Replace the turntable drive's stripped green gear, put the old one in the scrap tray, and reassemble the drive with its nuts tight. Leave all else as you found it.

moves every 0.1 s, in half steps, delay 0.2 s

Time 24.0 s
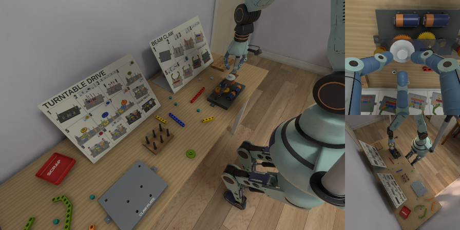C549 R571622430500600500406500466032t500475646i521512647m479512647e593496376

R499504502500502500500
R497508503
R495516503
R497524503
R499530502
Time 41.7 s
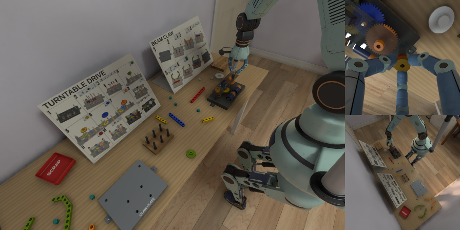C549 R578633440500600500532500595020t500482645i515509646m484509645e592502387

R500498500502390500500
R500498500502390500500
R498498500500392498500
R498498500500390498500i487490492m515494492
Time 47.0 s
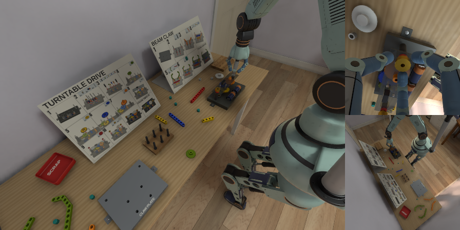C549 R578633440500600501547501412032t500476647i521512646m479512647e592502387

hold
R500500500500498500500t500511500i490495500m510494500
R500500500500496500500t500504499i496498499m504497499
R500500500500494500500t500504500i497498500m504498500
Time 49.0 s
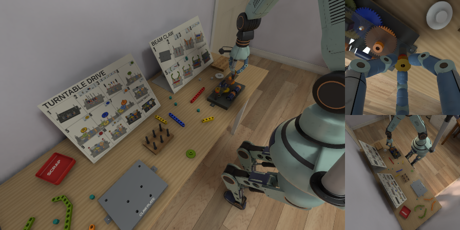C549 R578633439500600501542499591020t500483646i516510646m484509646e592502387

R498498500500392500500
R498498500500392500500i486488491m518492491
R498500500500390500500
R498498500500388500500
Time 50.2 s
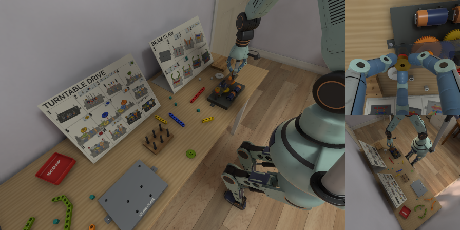C549 R578632440500600500411501455019t500482647i516509646m485508646e592502387

R500498498500390500500
R500498498500392500500
R500500498500400500500
R500498498500436500500
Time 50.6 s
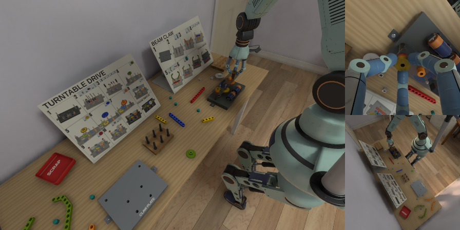C549 R578632440500600500470500404019t500482647i516509646m485509646e592502387

R500498498500478500500
R500500500500496500500
hold
Rt500510495i488492494m512494494
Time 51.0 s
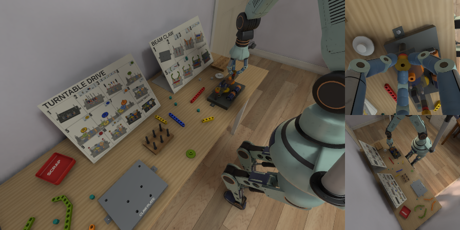C549 R578632440500600500499500400019t500482647i517509646m486509646e592502387

R500498498500502500500t500503498i496497498m504498498
R500498498500504500500t500499500i501500500m499500500
R500500500500506500500t500497500i503502500m497502500
R500500500500514500500t500496500i504503500m496503500
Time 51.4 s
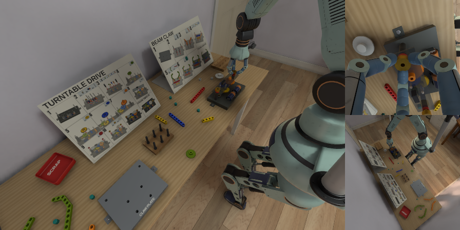C549 R578632439500600500497500400022t500481647i518509647m485509647e592502387

R502500500500548500500t500495500i504504500m495503500
R500500500500586500500i502502500m496502500
R500500500500606500500i500501500
R500500500500610500500
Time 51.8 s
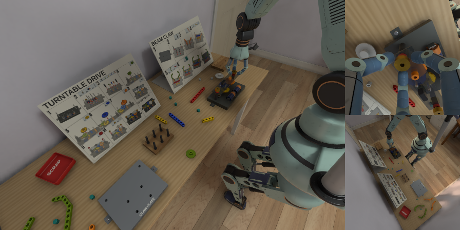C549 R578632439500600501463501407032t500476647i522512647m480512647e592502387

R500500500500610502500
R500500500500610502500
R500500500498610500500
R500500500498610500500
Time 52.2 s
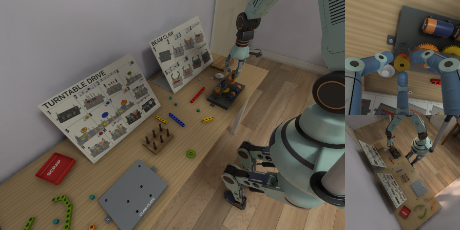C549 R578632439500600501407500464033t500475647i521512646m479513646e592502386

R500500500500608500500
R500500500500608502500
R500500500500610502500
R500500500500610500500
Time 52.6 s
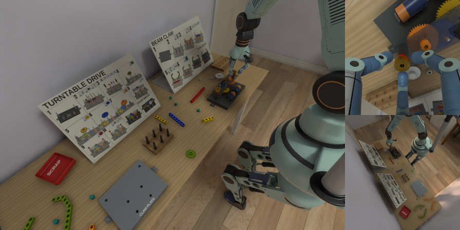C549 R578632439500600501410500544033t500475647i521512646m479513646e592502387

R500500500498608500500
R500500500499610502500
R500500500500610500500
R500500500500608500500
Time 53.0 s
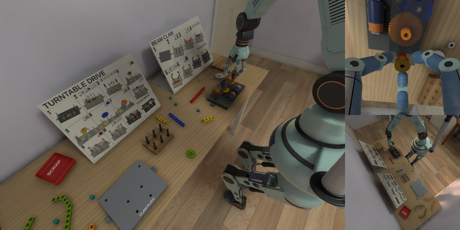C549 R578632439500600500482500598033t500475647i521512646m479513646e592502387

R500500500500608500500
R500500500500610500500
R500500500500608502500
R500500500500608502500
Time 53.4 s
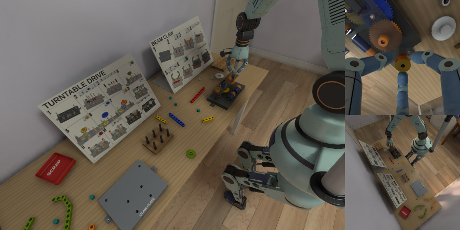C549 R578632439500600500551500586033t500475647i521512646m479513646e592502387

R500500500500610500500
R500500500500608500500
R500500500500608500500
R500500500500608500500
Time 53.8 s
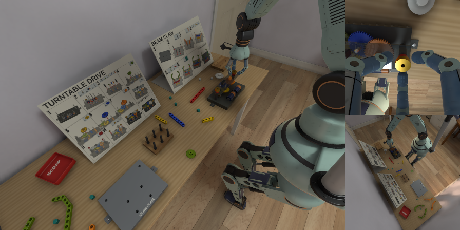C549 R578632439500600500599500511033t500475647i521512646m479513646e592502387

R500500500500610500500
R500500500500610500500
R500500500500610502500
R500500500500600502500
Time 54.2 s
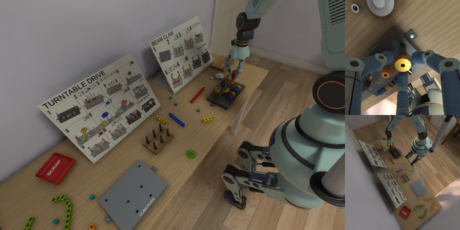C549 R578632439500600500582500442033t500475647i521512646m479513646e592502387

R500500500500564500500
hold
R500500500500504500500
hold
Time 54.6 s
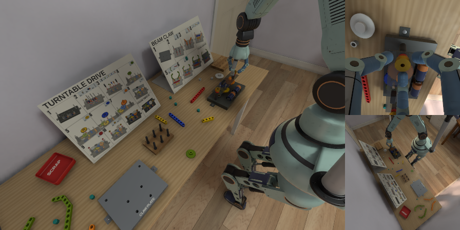C549 R578632440500600501546501411033t500475647i521512646m479513646e592502387

Rt500507500i495497500m505497500
R500500500500496500500t500504500i498499500m501499500
R500500500500494500500t500506497i493496497m507495497
R500500500500494500500t500506500i496497500m504497500
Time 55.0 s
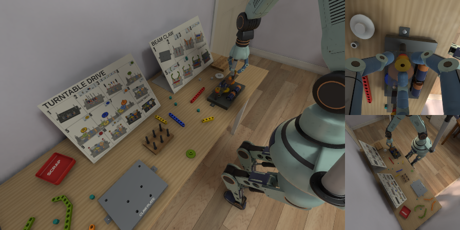C549 R578632440500600501546501411026t500479647i519511647m481511647e592502387

R500500500500496500500t500504500
R500500500500496500500t500501500i498499500m501500500
R500500498500488500500t500505496i492495495m508496495
R500502498500450498500t500510494i486492491m514492491
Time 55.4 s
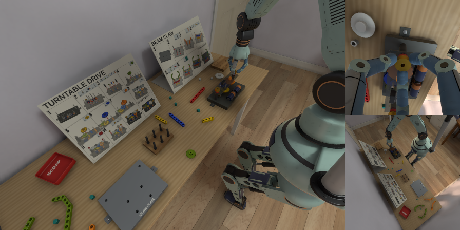C549 R578632440500600501549501413022t500481647i517510647m483510647e592502386

R500500500500412498500t500511494i485491491
R500498500500396500500i486492492m513494493
R500498500500390500500
R500498500500390500500
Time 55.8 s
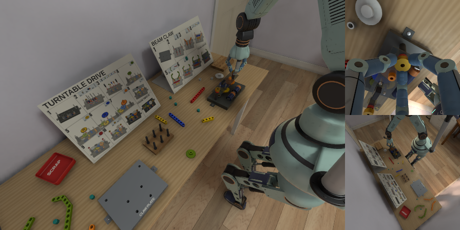C549 R578632439500600500587500451020t500482645i516510646m484508645e592502387

R500498500500392500500
R500498500500390500500
R500498500500390500500
R500498500500392500500
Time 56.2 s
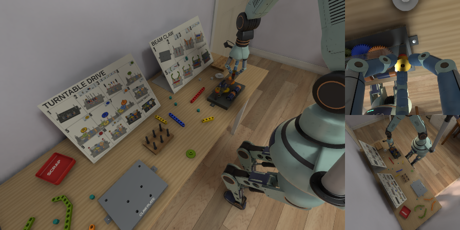C549 R578632439500600500595500531020t500482645i516510645m484508645e592502387

R500498500500390500500
R498498500502390500500
R498498500502392500500t500509496i487491493m514494493
R500498500500392500500
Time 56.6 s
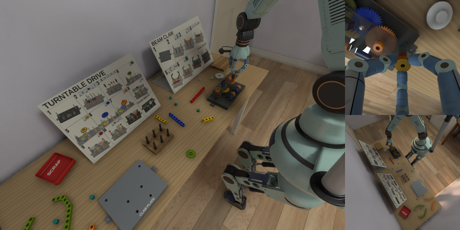C549 R578632439500600500542500591020t500482645i515510645m484508645e592502387

R500498500500390498500
R498498500500390498500
R498498500500390500500
R500498500500392500500i488491493m515495493
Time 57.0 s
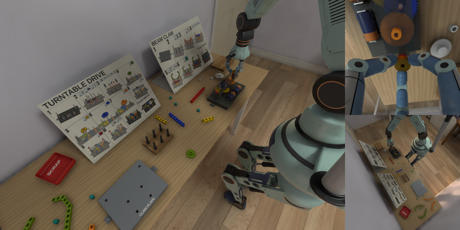C549 R578632440500600500462500592020t500482645i515509645m484508645e592502387

R500498500500390500500
R498500500500390500500
R498500500500392500500
R500498498502390500500
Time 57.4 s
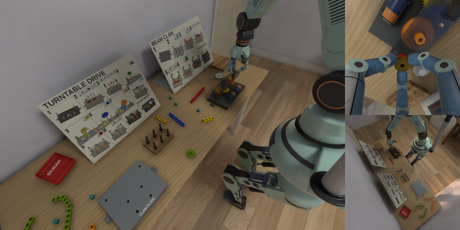C549 R578632440500600500407500536020t500482645i516509645m484508645e592502387

R500498498502390500500
R500498498500390498500
R500498500500392498500
R500500500500390500500
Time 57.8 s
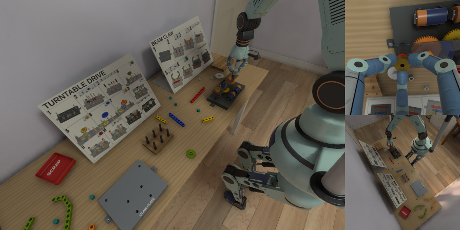C549 R578632440500600500410500456020t500482645i516509645m484508645e592502387

R500498498500392500500
R500498500500390500500
R500500500500400500500
R500498500502438500500
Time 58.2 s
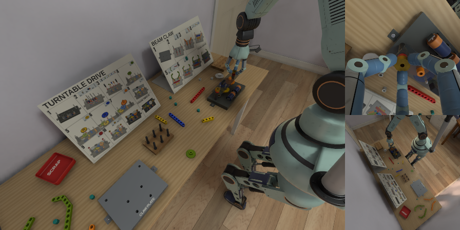C549 R578632440500600500471500404020t500482645i516509645m485509645e592502387

R500498500502478500500
R500500500500496500500
hold
hold
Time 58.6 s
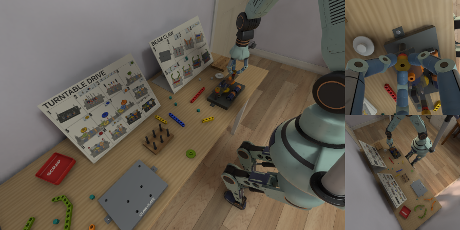C549 R578632440500600500499500400020t500482645i516509646m485509645e592502387

R500498500500502500500t500508496i490494494m511496495
R500498500500504500500t500503499i496498499m504499499
R500500500500506500500t500499500i501500500m499500500
R500500500500512500500t500497500i502501500m497501500
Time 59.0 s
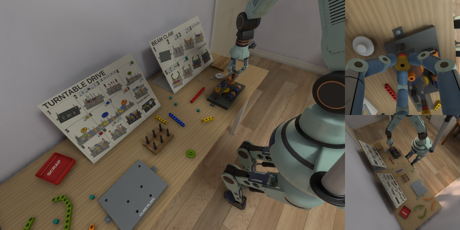C549 R578632440500600500497500400021t500482645i517509646m484509645e592502387

R500500500500548500500t500497500i502501500
R500500500500588500500
R500500500500604500500i501501500m499501500
R500500500500610502500t500498500i502501500m498501500
